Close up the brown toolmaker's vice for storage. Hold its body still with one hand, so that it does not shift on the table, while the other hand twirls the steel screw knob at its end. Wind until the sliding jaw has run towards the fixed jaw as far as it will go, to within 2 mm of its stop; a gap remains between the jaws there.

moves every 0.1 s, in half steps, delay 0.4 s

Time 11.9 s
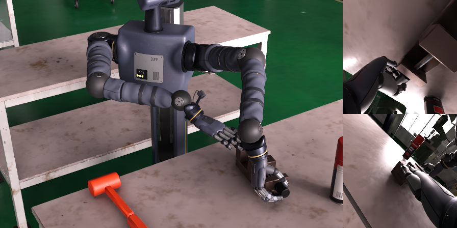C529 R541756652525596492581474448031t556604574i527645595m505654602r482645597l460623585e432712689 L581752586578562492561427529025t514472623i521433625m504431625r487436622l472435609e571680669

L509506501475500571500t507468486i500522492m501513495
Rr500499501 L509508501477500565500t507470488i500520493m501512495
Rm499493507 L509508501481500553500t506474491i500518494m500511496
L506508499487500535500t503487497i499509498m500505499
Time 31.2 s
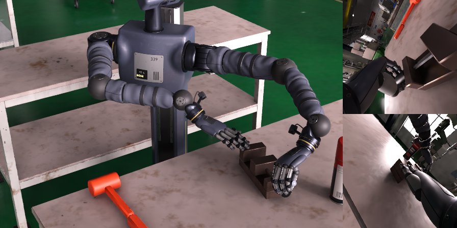C529 R541756650522597487584475451030t556604574i527644597m504654602r482645598l460623585e433714689 L585752586496593462590520540028t513471623i521430626m504427626r487436622l472433609e597700687

Rm499495506 Li500499500m500500499
L497498500501500496500t502504501
L494498498509500474500m500502500
L490498497518500451500
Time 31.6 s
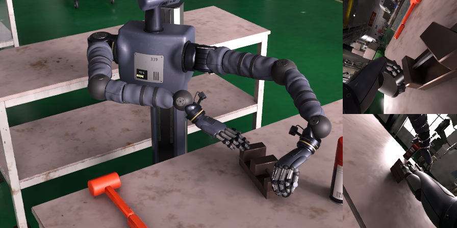C529 R541756650522597487584475451030t556604574i527644597m505654602r482645598l460623585e433714689 L585753586495593462589521540037t513477623i521425626m504423626r487428622l472426609e597700686

Rm499495505 L484498495527500428500e451428459
L485500494531500414500e421414442
L488500493533500408500
L489504495531500409500t500495500i500506500m500506500r501506500l501505500
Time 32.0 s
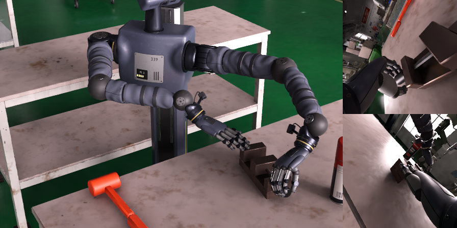C529 R541756650522597487584475451030t556604574i527644597m504654602r482645598l460623585e433714689 L585753586512594469592501540040t515481624i521426626m504425625r487424622l472423609e595695685

R498502499m499494506 L489506495528500421500t500489500m500511500r501512500l501511500
L491506499521500441500i500506500m500506500r500506499l500505500
L497504500512500469500t500496500i500506500m500499499r500506499l500505500
L502502501502500497500t501492498i500506499m500504498r500504500l500505500
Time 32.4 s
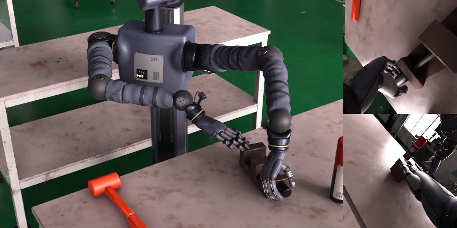C529 R541757650522597487584475452030t556604574i527644597m504654601r482645598l460623585e433714689 L584753586569572489571437533038t515480624i521427626m504427626r487425622l472424609e574680671

Rm498494507 L503498502493500520500t502477492i500513496m501510497l500505500
L505496504486500537500t504464484i499520492m501513496
L506496505481500553500
L506496505477500565500t505466486i499521493m500514496r500502500l500501500
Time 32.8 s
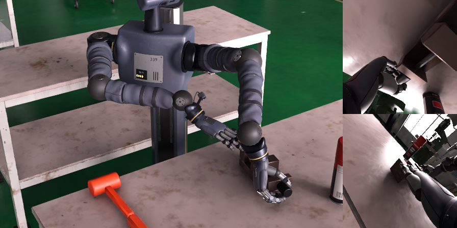C529 R541757650522597487584475452030t556604574i527644597m505654601r482645598l460623585e433714689 L584753585585552495552418526028t515474625i521432626m504430625r488435621l472433609e562680664

L509498504475500571500t506467486m500515495
L509502504474500573500t506468487
L509504504474500573500t506471489i500519494m501514496
L510506503477500570500t506474491i500517495m501512496
